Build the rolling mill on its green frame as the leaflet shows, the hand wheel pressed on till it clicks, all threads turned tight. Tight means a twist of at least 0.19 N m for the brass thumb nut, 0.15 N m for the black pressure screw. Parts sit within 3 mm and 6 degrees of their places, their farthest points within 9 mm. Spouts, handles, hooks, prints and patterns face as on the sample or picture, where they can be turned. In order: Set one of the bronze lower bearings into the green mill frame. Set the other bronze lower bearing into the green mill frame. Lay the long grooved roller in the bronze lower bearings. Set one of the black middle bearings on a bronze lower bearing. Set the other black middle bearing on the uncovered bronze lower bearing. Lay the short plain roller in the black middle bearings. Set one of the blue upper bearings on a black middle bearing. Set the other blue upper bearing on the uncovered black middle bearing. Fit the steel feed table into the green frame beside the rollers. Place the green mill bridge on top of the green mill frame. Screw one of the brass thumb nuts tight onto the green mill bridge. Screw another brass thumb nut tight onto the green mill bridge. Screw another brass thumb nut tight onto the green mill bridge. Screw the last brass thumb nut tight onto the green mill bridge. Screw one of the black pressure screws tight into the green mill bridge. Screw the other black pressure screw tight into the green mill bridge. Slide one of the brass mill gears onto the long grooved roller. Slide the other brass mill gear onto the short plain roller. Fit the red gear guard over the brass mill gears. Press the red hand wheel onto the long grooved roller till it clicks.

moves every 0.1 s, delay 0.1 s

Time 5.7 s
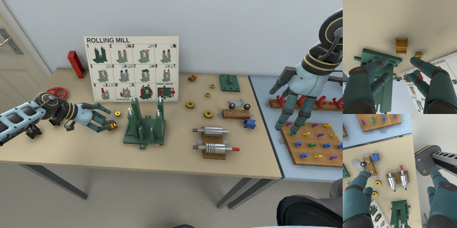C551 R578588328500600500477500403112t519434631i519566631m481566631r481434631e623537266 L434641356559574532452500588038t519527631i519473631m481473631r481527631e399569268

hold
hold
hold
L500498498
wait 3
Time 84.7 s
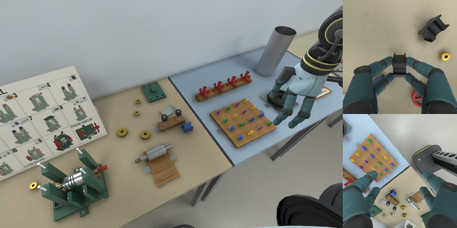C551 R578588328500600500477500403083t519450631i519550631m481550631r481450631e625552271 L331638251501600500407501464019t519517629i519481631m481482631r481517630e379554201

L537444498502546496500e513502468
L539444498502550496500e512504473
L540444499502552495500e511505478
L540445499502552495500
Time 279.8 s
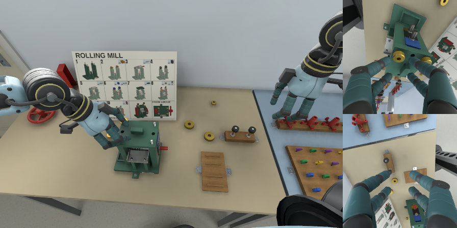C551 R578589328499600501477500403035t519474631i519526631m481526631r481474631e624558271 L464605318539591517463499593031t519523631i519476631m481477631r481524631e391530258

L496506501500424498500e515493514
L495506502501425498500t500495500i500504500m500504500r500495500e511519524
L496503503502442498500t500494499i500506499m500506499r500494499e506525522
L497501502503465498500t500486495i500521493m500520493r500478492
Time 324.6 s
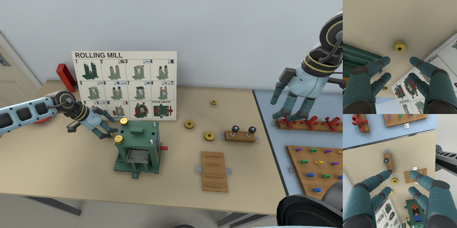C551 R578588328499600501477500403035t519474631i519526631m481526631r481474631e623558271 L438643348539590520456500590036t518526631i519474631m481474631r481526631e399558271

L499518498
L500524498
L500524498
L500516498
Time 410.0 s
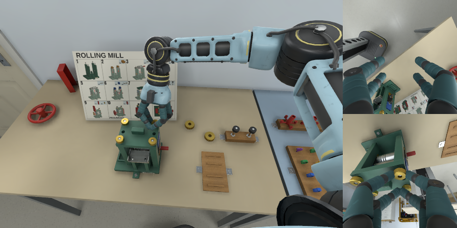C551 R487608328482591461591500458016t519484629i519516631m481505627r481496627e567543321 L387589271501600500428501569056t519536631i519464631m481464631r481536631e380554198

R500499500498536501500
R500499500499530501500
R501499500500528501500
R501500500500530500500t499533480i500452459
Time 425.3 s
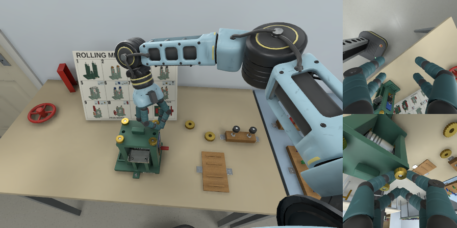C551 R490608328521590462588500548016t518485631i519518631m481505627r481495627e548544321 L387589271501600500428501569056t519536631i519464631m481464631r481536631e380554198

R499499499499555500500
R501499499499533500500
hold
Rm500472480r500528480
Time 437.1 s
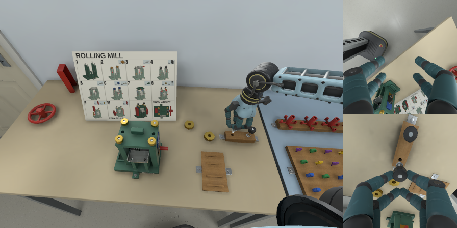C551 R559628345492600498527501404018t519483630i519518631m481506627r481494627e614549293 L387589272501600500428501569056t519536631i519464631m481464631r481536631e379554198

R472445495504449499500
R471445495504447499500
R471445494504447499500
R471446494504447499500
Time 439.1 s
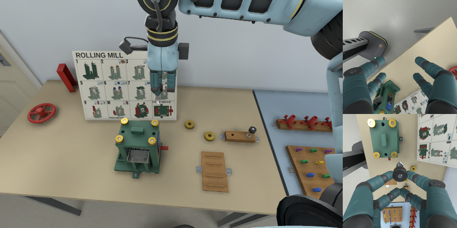C551 R495575334501600505499495600018t519483630i519518631m481506627r481494627e569526317 L387589272501600500428501569056t519536631i519464631m481464631r481536631e380554198

R443505490501447497500
R449514491501447497500
R455525492501447497500
R463537493500449496500
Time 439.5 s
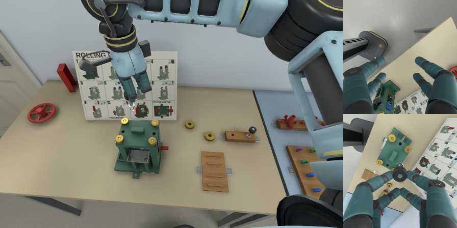C551 R476576331502600506444496582018t519483630i519518631m481506627r481494627e551527318 L387589272501600500428501569056t519536631i519464631m481464631r481536631e380554198

R471545495500454496500
R481544496500466497500e479520500
R490537498501480499500
R497523499
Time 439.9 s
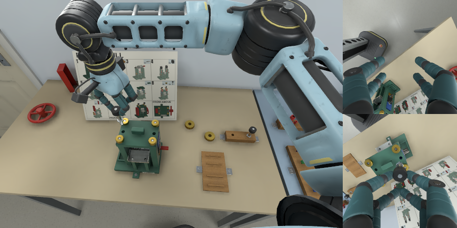C551 R466589329504600507410500544018t519483630i519518631m481506627r481494627e540534318 L387589272501600500428501569056t519536631i519464631m481464631r481536631e380554198

hold
R502504499500499501500
hold
hold
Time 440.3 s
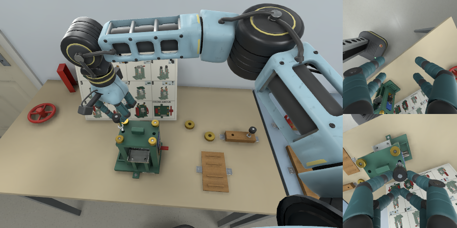C551 R464595329503600508407500537018t519483630i519518631m481506627r481494627e539536318 L387589272501600500428501569056t519536631i519464631m481464631r481536631e380554198

hold
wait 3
R503499499
hold
hold
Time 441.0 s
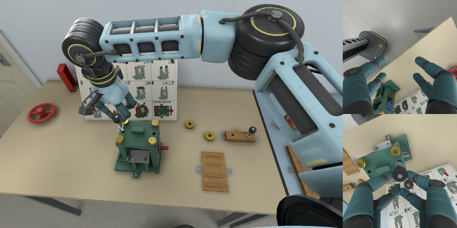C551 R464595329503600508407500537018t519483630i519518631m481506627r481494627e540536318 L387589272501600500428501569056t519536631i519464631m481464631r481536631e380554198

Ri500475489
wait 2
R501500499
R501501499
R501503500
R502505500500500501500
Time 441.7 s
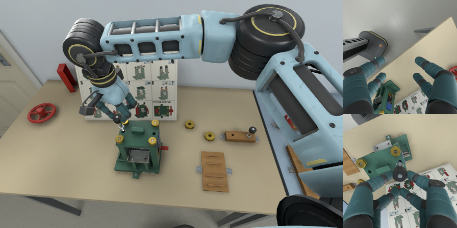C551 R465595329503600508407500537018t519483630i519518631m481506627r481494627e540536318 L387589272501600500428501569056t519536631i519464631m481464631r481536631e380554198

R502507500
R502507499
R501507499500499501500
R501507499
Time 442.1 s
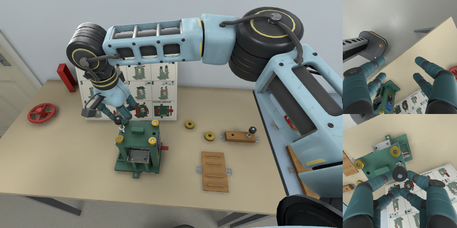C551 R465597329502600508407499537018t519483630i519518631m481506627r481494627e540537319 L387589272501600500428501569056t519536631i519464631m481464631r481536631e380554198

R501507499
R502506499
R502504499
hold
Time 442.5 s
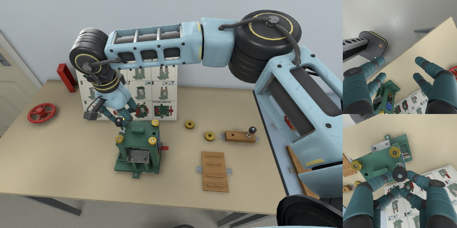C551 R465600329502600508407499536018t519483630i519518631m481506627r481494627e540539319 L387589272501600500428501569056t519536631i519464631m481464631r481536631e380554198

hold
hold
R505499497500524500500t500518493i500469484m500484491r500516491
R508499495499548500500t500529485i500456469m500471478r500529478
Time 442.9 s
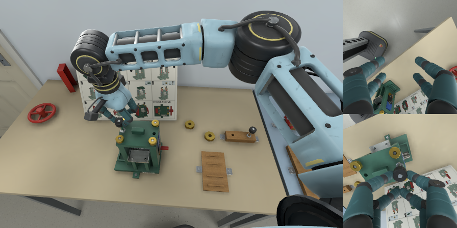C551 R465600329502600508407499537018t519483630i519518631m481506627r481494627e540539319 L387589272501600500428501569056t519536631i519464631m481464631r481536631e380554198

R509499492499566500500t500533480i500452460m500466470r500534470
R508499490500574500500t500534479i500451459m500465469r500535469
R506499488500576500500e497494498
R504499487500578500500e496494498
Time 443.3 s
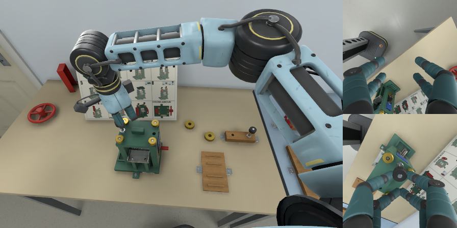C551 R467600327506600504451499587017t518484630i519517631m481505626r481496626e540538319 L387589271501600500428501569056t519536631i519464631m481464631r481536631e380554198

R502499487500578500500e496494498
R499499487500578500500e496496498
R496499488500578500500e496494497
R494499490499578500500
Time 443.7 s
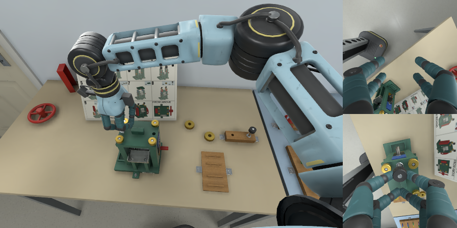C551 R467600323507600498534499594017t518484630i519517631m481505626r481496626e539536318 L387589271501600500428501569056t519536631i519464631m481464631r481536631e380554198

R492499491499578500500
R491499493500578500500
R490499496500578500500
R489499499500578500500
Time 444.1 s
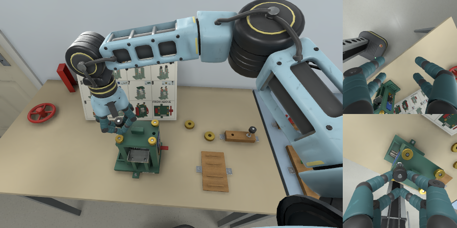C551 R464600320504600493593499537017t518484630i519517631m481505626r481496626e538534318 L387588272501600500428501569056t519536631i519464631m481464631r481536631e380554198

R489499501500578500500
R490499504500578500500e496490496
R491499506500578500500e496487495
R493499508500578500500
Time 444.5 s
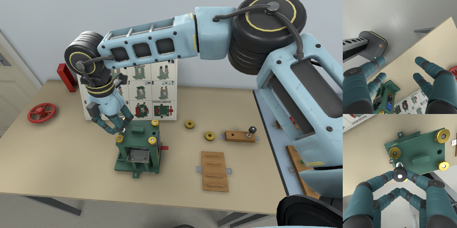C551 R460600320498600492589499454017t518484630i519517631m481505626r481496626e537532317 L387589272501600500428501569056t519536631i519464631m481464631r481536631e380554198

R495499510500578500500
R497499511500577500500
R500499512500577500500
R502499512500578500500
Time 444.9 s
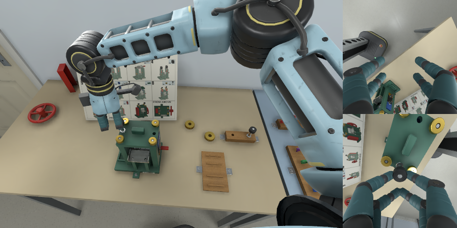C551 R458600324493600496524498403017t518484630i519517631m481505626r481496626e537528315 L387589272501600500428501569056t519536631i519464631m481464631r481536631e380554198

R505499511500578500500
R507499510500578500500e493480488
R510499509500578500500
R511499507500574500500t500527486i500459472m500472478r500528478
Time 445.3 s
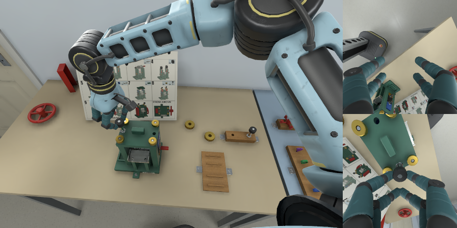C551 R459601327493600503443498418017t518484630i519517631m481505626r481496626e536523313 L387589272501600500428501569056t519536631i519464631m481464631r481536631e380554198

R509499504501554500500t500510496i500484493m500489494r500511494
R506499502501531500500t500499500i500501500m500501500r500499500
Rt500497500i500503500m500503500r500497500
Rt500495500i500504500m500504500r500496500
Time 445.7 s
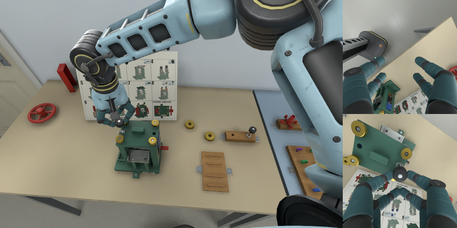C551 R461600329495600507408498461021t518482630i519519631m481507627r481494627e534518309 L387589272501600500428501569056t519536631i519464631m481464631r481536631e380554198

Rt500492500i500506500m500512502r500488502
Rt500494501i500506500m500514503r500486503
Rt500498501i500502500m500512503r500487503
R501499498500496500500m500508502
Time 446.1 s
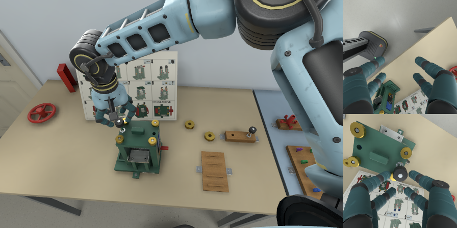C551 R461600329495600507407498463034t518475631i519525631m481518629r481482629e534517309 L387589272501600500428501569056t519536631i519464631m481464631r481536631e380554198

R498499496500476499500r500495501
R495499494501453499500m500503501r500497501
R494500492501435500500
R495500491501427501500
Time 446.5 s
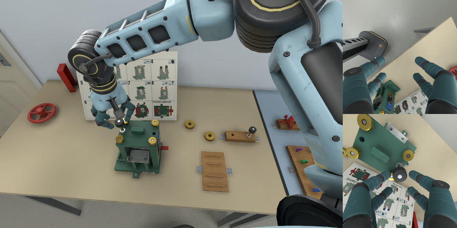C551 R460600328495600506422499438033t518476631i519525631m481523631r481476631e534519310 L387589272501600500428501569056t519536631i519464631m481464631r481536631e380554198

R496499489501423501500
R498499488501422501500
R501499488501422501500
R503500488500422500500
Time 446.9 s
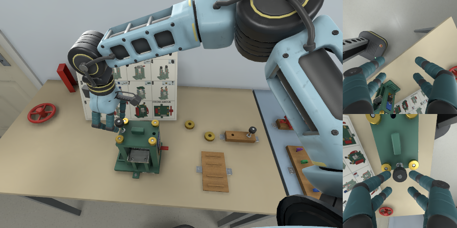C551 R458600325491600500494500400033t518476631i519525631m481524631r481476631e536524313 L387589272501600500428501569056t519536631i519464631m481464631r481536631e380554198

R506500489500421500500
R507500489500421500500
R509499491500421501500
R511499493500422501500e501512504
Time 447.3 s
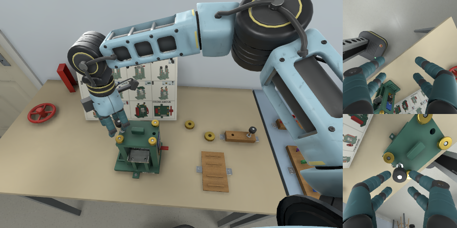C551 R460600321494600493572500430033t518476631i519525631m481524631r481476631e538530316 L387589272501600500428501569056t519536631i519464631m481464631r481536631e380554198

R512499495500422501500e501510503
R513500498500421501500e500508502
R513500500500421500500
R513500503500421500500
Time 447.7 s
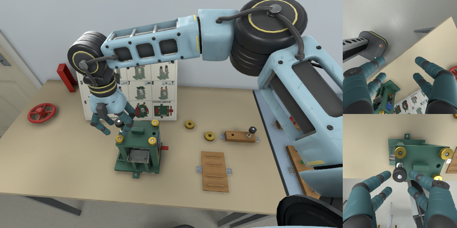C551 R463600320500600491600500509033t518476631i519525631m481524631r481476631e539533317 L387589272501600500428501569056t519536631i519464631m481464631r481536631e380554198

R512499505500421500500
R510499507500421500500
R508499508500422500500
R506500509500422501500
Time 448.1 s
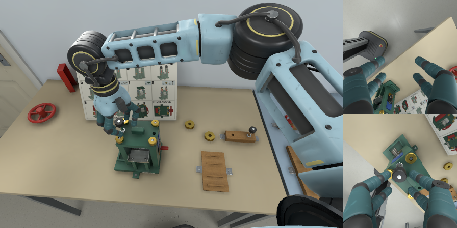C551 R466600322507600495558500581033t518476631i519525631m481524631r481476631e539536318 L387589272501600500428501569056t519536631i519464631m481464631r481536631e380554198

R504500510500422500500
R501500511500421500500e499502500
R499499511501421500500
R496500510500421500500
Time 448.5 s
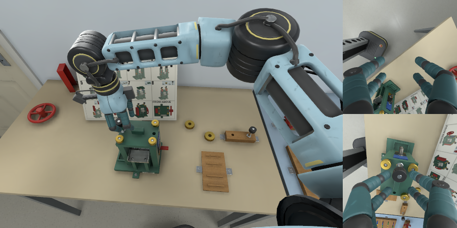C551 R467600326508600501477501597033t518476631i519525631m481524631r481476631e539538319 L387589272501600500428501569056t519536631i519464631m481464631r481536631e380554198

R495500508500421501500
R493500506500425501500t500506500i500494500m500494500r500506500
R495499504500445501500t500512500i500488500m500489500r500512500
Rt500506500i500494500m500494500r500506500
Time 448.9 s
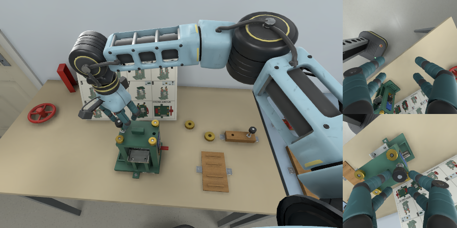C551 R465601329504600507412500547027t518479631i519522631m481522631r481478631e539539319 L387589272501600500428501569056t519536631i519464631m481464631r481536631e380554198

R500499500501487500500t500508496i500487495m500487495r500513495
Rt500521489i500468482m500470483r500529483
Rt500532480i500455465m500458467r500542467
Rt500533479i500454463
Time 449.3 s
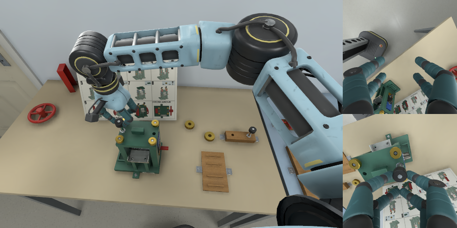C551 R464601329502600508405500531018t518483630i519517630m481505626r481495626e539540319 L387589272501600500428501569056t519536631i519464631m481464631r481536631e380554198

Rt500534478i500453462m500467471r500534471
Rt500534479
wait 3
R501498499
hold
R501497499
hold
hold
R504498497500524500500
R507498495499548500500
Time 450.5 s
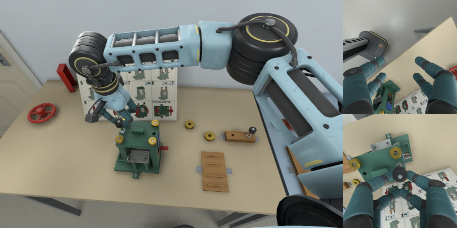C551 R464601329502600508405500531017t518484630i519517630m481505626r481495626e539540319 L387589271501600500428501569056t519536631i519464631m481464631r481536631e380554198

R509498493499567500500
R508498491499575500500e497494498
R506498489500577500500
R504498488500579500500
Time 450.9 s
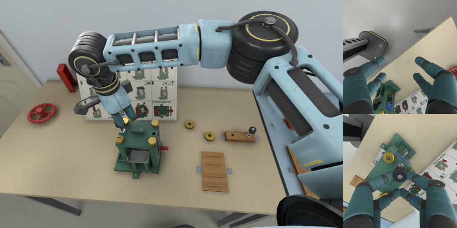C551 R467601327507600504447500585017t518484630i519517630m481505626r481495626e539539319 L387589271501600500428501569056t519536631i519464631m481464631r481536631e380554198

R502498488500579500500
R499497488499579500500
R497497489499579500500
R495498490499579500500
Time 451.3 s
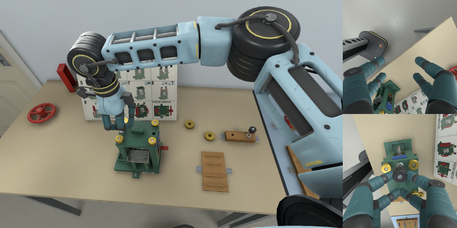C551 R467601323508600497529500596017t518484630i519517630m481505626r481495626e539537318 L387589272501600500428501569056t519536631i519464631m481464631r481536631e380554198

R493498491500579500500e499493498
R491498493500579500500e499490497
R490498495500579500500
R490498498500579501500
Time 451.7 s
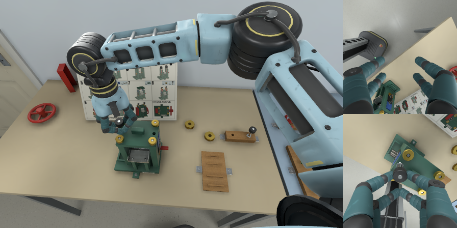C551 R465601320504600492591500541017t518484630i519517630m481505626r481495626e538536318 L387589272501600500428501569056t519536631i519464631m481464631r481536631e380554198

R490498500500579501500
R490497503500579501500t501533480i500453460
R491497505500579500500
R492498507500579500500
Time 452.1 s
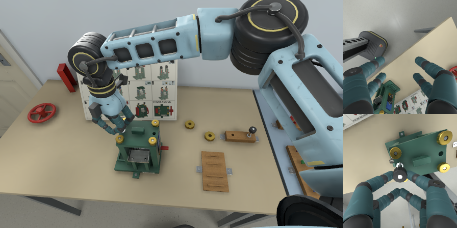C551 R461601320496600492590500457017t519484630i519517630m481505626r481495626e538533317 L387589272501600500428501569056t519536631i519464631m481464631r481536631e380554198

R495498509500579500500
R497498510500579500500e495482492
R499497511500579500500
R502498511500579500500
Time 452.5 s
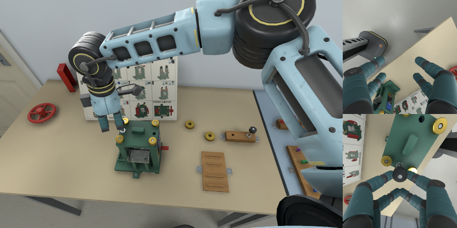C551 R458601323491600497526499403017t519484630i519517630m481505626r481495626e538529316 L387589272501600500428501569056t519536631i519464631m481464631r481536631e380554198

R504498510500579500500
R507498509500579499500
R509498508500578499500
R510497506500574499500t499526486i500460473m500473480r500527480
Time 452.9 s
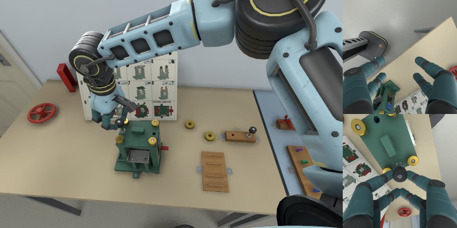C551 R459601327492600504444499417017t519484630i519517630m481505626r481495626e536523312 L387589271501600500428501569056t519536631i519464631m481464631r481536631e380554198

R508497503500555500500t500509497i500485494m500490495r500510495
R506497501500532500500t500499500i500501500m500501500r500499500
Rt501497500i500503500m500503500r500497500
R502498499t500496500i500505500m500504500r500496500
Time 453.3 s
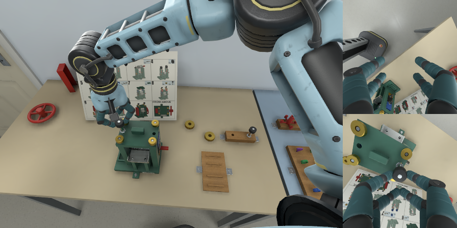C551 R461601329496600507408499461021t519481630i519519631m481506626r481493626e534518309 L387589271501600500428501569056t519536631i519464631m481464631r481536631e380554198

Rt500494500i500506500m500511502r500489502
Rt500494501m500513504r500487504
Rt500498501i500502501m500512504r500488504
R501500499500496500500m500509503r500491503
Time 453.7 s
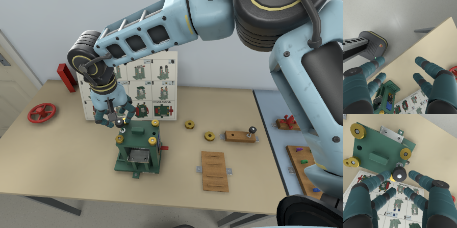C551 R461600329496600507407499463033t519475631i519524631m481517629r481483629e533518309 L387589272501600500428501569056t519536631i519464631m481464631r481536631e380554198

R498500498501476500500
R496499495501453500500
R494500493500435500500
R495499491500426501500m500501500r500499500
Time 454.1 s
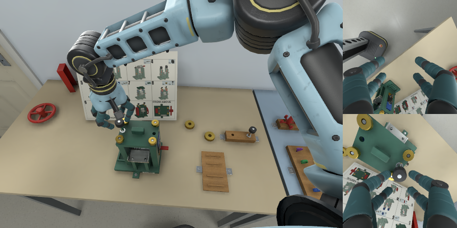C551 R460600328495600507422500438032t519476631i519524632m481523631r481477631e534519310 L387589272501600500428501569056t519536631i519464631m481464631r481536631e380554198

R496500489500423501500m500501500r500499500
R498499488500422501500
R501499488501422501500t499499500
R503499488501422501500e503515507
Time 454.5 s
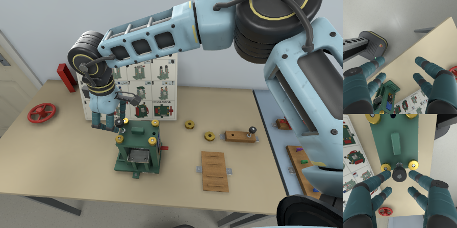C551 R458600325491600500494499400032t519476631i519524632m481524631r481476631e537525314 L387589272501600500428501569056t519536631i519464631m481464631r481536631e380554198

R506500488500422500500
R508500489500421500500
R509499491500421500500
R511499494500421501500
